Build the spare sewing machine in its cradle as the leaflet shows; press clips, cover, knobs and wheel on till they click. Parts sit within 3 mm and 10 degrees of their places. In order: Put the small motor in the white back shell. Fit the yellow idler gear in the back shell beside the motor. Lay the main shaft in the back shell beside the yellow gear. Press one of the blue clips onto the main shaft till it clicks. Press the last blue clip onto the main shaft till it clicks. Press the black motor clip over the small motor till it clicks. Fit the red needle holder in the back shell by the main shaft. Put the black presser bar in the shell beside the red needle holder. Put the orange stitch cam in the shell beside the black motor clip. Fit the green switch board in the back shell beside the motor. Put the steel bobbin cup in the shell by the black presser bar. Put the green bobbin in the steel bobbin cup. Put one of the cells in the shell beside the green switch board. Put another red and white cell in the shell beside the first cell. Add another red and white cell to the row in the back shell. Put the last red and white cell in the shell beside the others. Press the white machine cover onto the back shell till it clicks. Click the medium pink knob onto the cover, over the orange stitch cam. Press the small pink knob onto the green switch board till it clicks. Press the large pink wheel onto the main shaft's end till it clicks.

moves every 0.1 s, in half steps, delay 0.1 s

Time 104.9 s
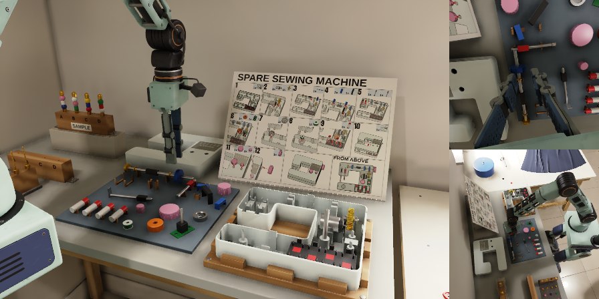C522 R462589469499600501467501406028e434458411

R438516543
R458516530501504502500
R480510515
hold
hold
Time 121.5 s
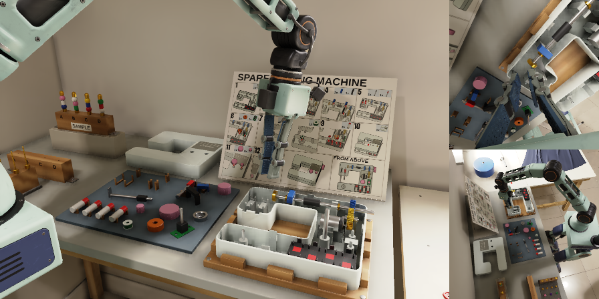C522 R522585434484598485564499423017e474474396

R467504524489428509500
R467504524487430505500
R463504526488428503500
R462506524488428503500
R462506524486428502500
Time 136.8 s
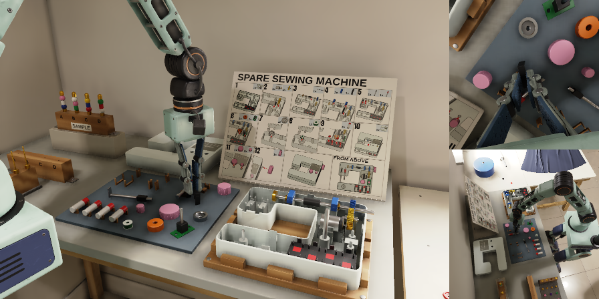C522 R481600445500600501417500444011e442459408

R503470497500502500500
R516456487500510500500
R534450477500518500500
R560452462500528500500
R579460450500538500500
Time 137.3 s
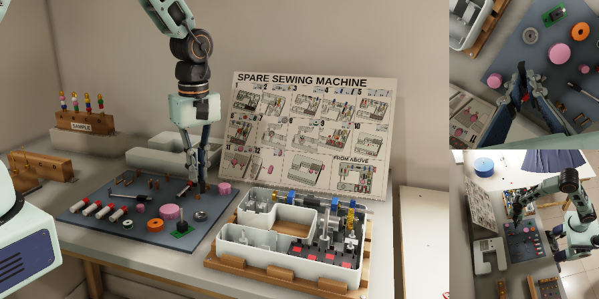C522 R489588440500600502411501455011e440454401

R589468444500542500500
R593476442500542500500
R592484441498542501500
R594486440497544499500
R593488442499544498500
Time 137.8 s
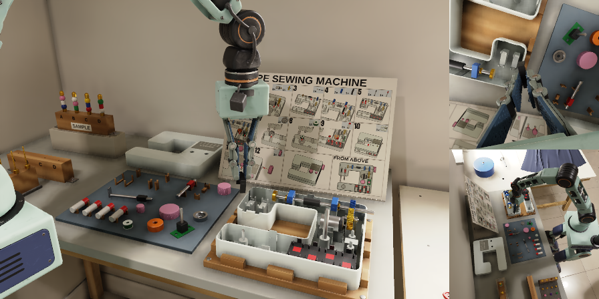C522 R514582424500600501400500494011e449457398

R593492442499542498500e548522491
R593494442499540498500
R594496440501538497500
R591498443502532499500
R581502450500526500500
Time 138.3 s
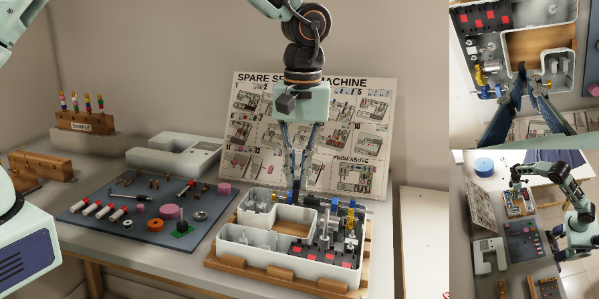C522 R540580408500600501405500531011e464465396

R565506458499516498500
R546508470499508498500
R524506486
hold
hold
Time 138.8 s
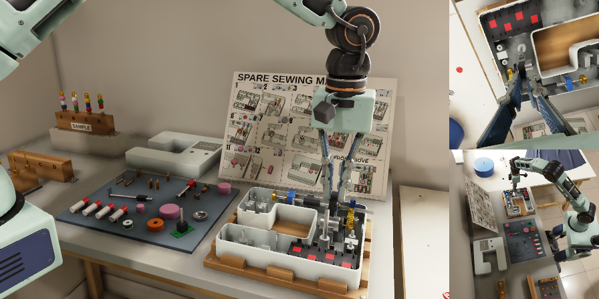C522 R550582401501600501408500538011e472471394

hold
R500522500
R500540500497500499500
R501536502
R499520503
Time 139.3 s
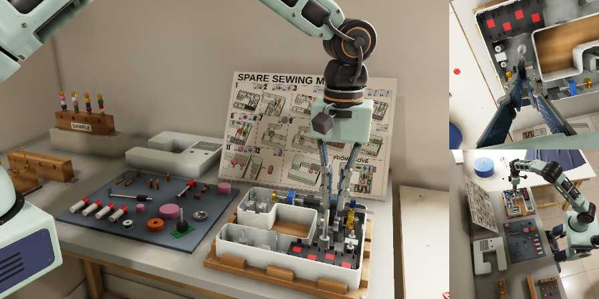C522 R550588401501600499408501538010e473474396

R500514500
R500514500
R500510500
hold
hold
